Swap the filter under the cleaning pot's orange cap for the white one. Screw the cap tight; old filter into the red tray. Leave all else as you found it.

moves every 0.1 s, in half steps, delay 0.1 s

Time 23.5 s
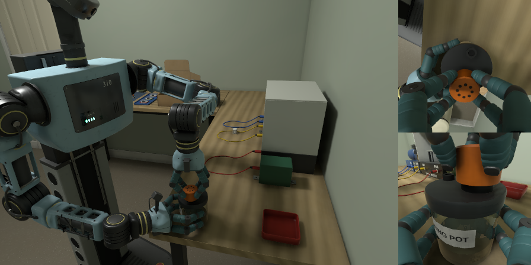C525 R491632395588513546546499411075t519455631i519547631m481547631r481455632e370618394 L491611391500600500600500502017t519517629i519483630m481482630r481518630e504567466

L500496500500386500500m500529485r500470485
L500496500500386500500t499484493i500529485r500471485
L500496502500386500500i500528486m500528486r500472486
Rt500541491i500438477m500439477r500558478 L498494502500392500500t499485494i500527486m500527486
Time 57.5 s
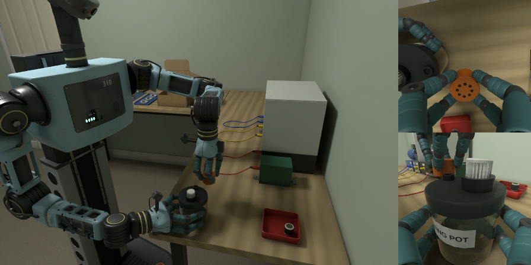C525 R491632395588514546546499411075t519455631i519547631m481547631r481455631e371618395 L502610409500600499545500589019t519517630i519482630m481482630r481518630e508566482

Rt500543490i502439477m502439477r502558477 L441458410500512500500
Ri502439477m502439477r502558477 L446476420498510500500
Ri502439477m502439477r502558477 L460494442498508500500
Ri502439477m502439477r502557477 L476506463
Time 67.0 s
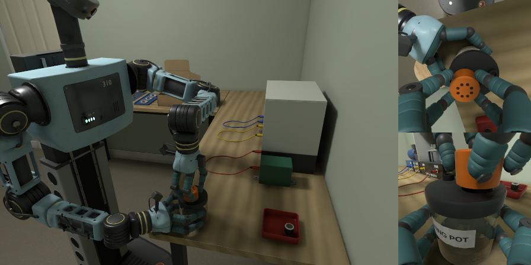C525 R491632395588513546546499411075t519455631i519547631m481547631r481455631e371618395 L491612391500600500549500587027t518521631i519478631m481479631r481520631e504566466

Ri502440478m502440478r502557478 L498498502500566500500i500524490
Ri502440478m502440478r502557478 L498498500500604500500t500487495i500520492m500521491r500479491
Ri502440478m502440478r502557478 L498498502500626500500i500518493m500519492r500481492
Ri502440478m502440478r502557478 L498498502500632500500i500519493m500520492
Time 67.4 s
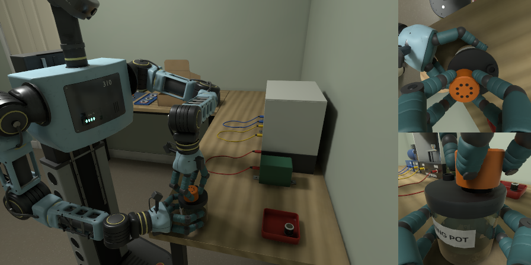C525 R491632395588513546546499411075t519455631i519547631m481547631r481455631e371618395 L491612391500600500572500569019t519517630i519482630m481482630r481517630e504565466

Ri502440478m502440478r502557478 L498498502500632500500i500520492m500520491r500480491
Ri502440478m502440478r502557478 L498498502500632500500
Ri502440478m502440478r502557478 L498498502500632500500i500518493m500519492r500481492
Ri502440478m502440478r502557478 L498498502500632500500t499489496i500517493m500518493r500482492
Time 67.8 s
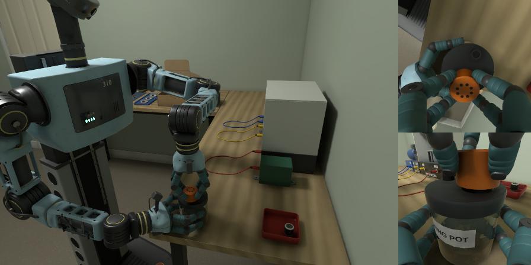C525 R491632395588513546546499411075t519455631i519547631m481547631r481455631e370618395 L491612391500600500599500489019t519517630i519482630m481483630r481517630e505563466

Ri502440478m502440478r502557478 L498498502500632500500m500517493
Ri502440478m502440478r502557478 L498498502500632500500r500483493
Ri502440478m502440478r502557478 L498498502500632500500t499490497i500516494
Ri502440478m502440478r502557478 L500498502500632500500
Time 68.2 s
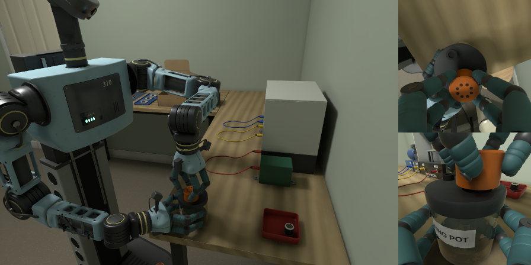C525 R491632395588513546546499411075t519455631i519547631m481547631r481455631e370618395 L491612391500600500570500429020t519517630i519482630m481483630r481517630e505561466

Ri502440478m502440478r502557478 L500500502500632500500
Ri502440478m502440478r502557478 L500500502500632500500
Ri502440478m502440478r502557478 L500500502498632500500
Ri502440478m502440478r502557478 L500500502498632500500i500515494m500516493r500484493
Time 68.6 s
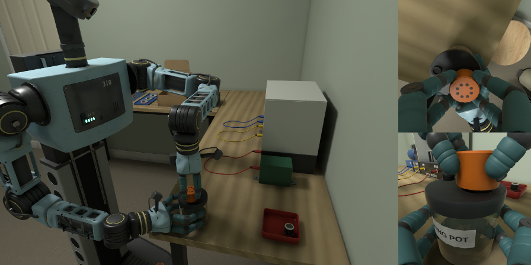C525 R491632395588513546546500411075t519455631i519547631m481547631r481455631e371618395 L491612391500600500490500401020t519518630i519482630m481483630r481517630e505559466

Ri502440478m502440478r502557478 L500500502498632500500m500516494
Ri502440478m502440478r502557478 L500500500500632498500
Ri502440478m502440478r502557478 L500500500500632498500
Ri502440478m502440478r502557478 L500500500500632500500
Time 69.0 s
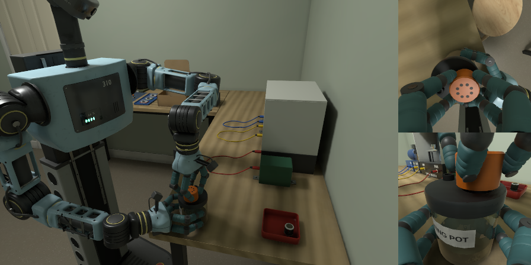C525 R491632395588513546546500411075t519455631i519547631m481547631r481455631e371618395 L491613391500600500423500437020t519518630i519482630m481482630r481517630e505558466

Ri502440478m502440478r502557478 L500500500500632500500
Ri502440478m502440478r502557478 L500500500500632500500
Ri502440478m502440478r502557478 L500500500500632500500
Ri502440478m502440478r502557478 L498500500500632500500
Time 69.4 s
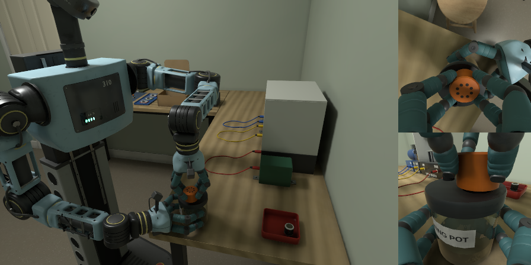C525 R491632395588513546546500411075t519455631i519547631m481547631r481455631e371618395 L491613391500600500400500500020t519518630i519481630m481482630r481517630e506557466

Ri502440478m502440478r502557478 L498500500500632500500
Ri502440478m502440478r502557478 L498500500500634500500
Ri502440478m502440478r502557478 L498500500500634500500
Ri502440478m502440478r502557478 L498500500500632500500
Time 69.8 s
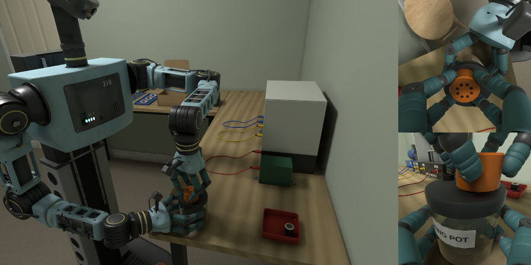C525 R491632395588513546546500411075t519455631i519547631m481547631r481455631e371618395 L491613391500600500436500577020t519518630i519481630m481482630r481517630e506556466

Ri502440478m502440478r502557478 L498500500500632500500
Ri502440478m502440478r502557478 L498500500500608500500
Ri502440478m502440478r502557478 L498500500500568500500
Ri502440478m502440478r502557478
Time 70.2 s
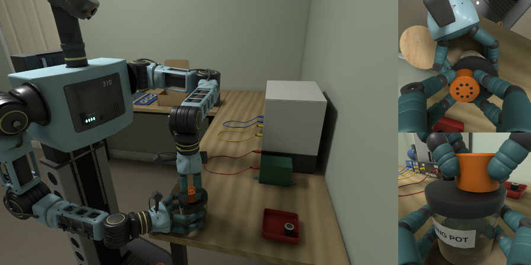C525 R491632395588513546546500411075t519455631i519547631m481547631r481455631e371618395 L491613391500600500496500600020t519518630i519482630m481482630r481517630e506555466

Ri502440478m502440478r502557478
Ri502440478m502440478r502557478
Ri502440478m502440478r502557478
Ri502440478m502440478r502557478 Lt500495498i500508497m500508497r500492497
Ri502440478m502440478r502557478 L498498500500498500500t500499500i500499500m500501500r500501500
Ri502440478m502440478r502557478 Lt500502500i500498500m500498500r500502500
Ri502440478m502440478r502557478 Lt500504500i500496500m500496500r500504500
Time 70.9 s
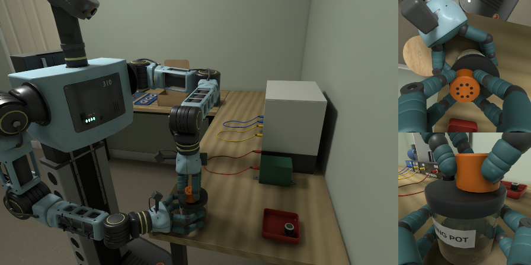C525 R491632395588513546546499411075t519455631i519547631m481547631r481455631e371618395 L491613391500600500509500600022t519519630i519480630m481482630r481519630e506555466

Ri502440478m502440478r502557478 L498498500500474500500t500507500i500493500m500492500r500507500
Ri502440478m502440478r502557478 L498498500500434500500t500508500i500491500m500491500r500509500
Ri502440478m502440478r502557478 L498498502500396500500i500495501m500494501
Ri502440478m502440478r502557478 L498500502500376500500t500503501r500503501
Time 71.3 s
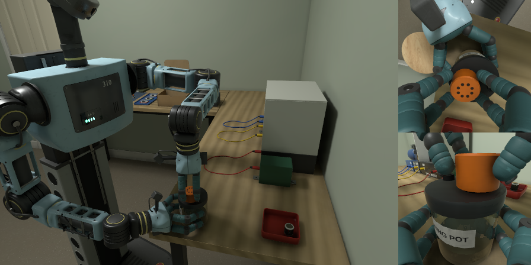C525 R491632395588513546546499411075t519455631i519547631m481547631r481455631e371618395 L491613391500600500487500599037t519526631i519473630m481474630r481526631e506555466

Ri502440478m502440478r502557478 L500500502500368500500
Ri502440478m502440478r502557478 L500500500500368500500
Ri502440478m502440478r502557478 L500500500500368500500t500499500
Ri502440478m502440478r502557478 L498498500500368500500
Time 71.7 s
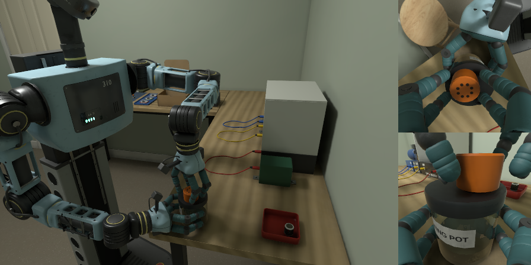C525 R491632395588513546546499411075t519455631i519547631m481547631r481455631e371618395 L491613391500600500422500562039t519528631i519472631m481472631r481528631e506556466

Ri502440478m502440478r502557478 L498498502500368500500
Ri502440478m502440478r502557478 L498498502500368500500
Ri502440478m502440478r502557478 L498500502500368498500
Ri502440478m502440478r502557478 L498500502500366498500
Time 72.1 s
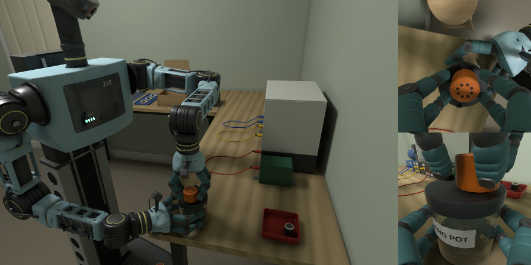C525 R491632395588513546546499411075t519455631i519547631m481547631r481455631e371618395 L491612391500600500401500489039t519527631i519472631m481472631r481528632e506557466

Ri502440478m502440478r502557478 L498500500500366500500
Ri502440478m502440478r503557478 L498500500500368500500
Ri502440478m503440478r503557478 L500500500500368500500
Ri503440478m503440478r503557478 L498498502500368500500
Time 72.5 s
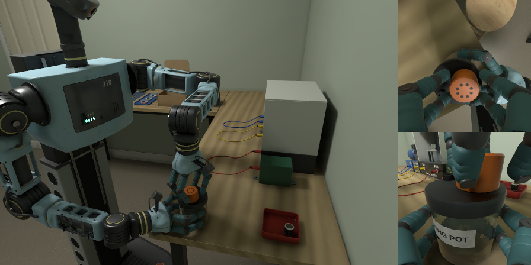C525 R491632395588513546546499411075t519455631i519547631m481547631r481455631e371618395 L491613391500600500438500422039t519527631i519472631m481472631r481528632e505558466

Ri503440478m503440478r503557478 L500498502500368500500t500488500i500512500m500512500r500488500
Ri503440478m503440478r503557478 L498498502500368500500t500490497i500515496m500515496r500484495
Ri503440478m503440478r503557478 L500500500500392500500t500496500i500504500m500504500r500495500
Ri503440478m503440478r503557478 L498500500500432500500t500499499i500502499m500502499r500497499
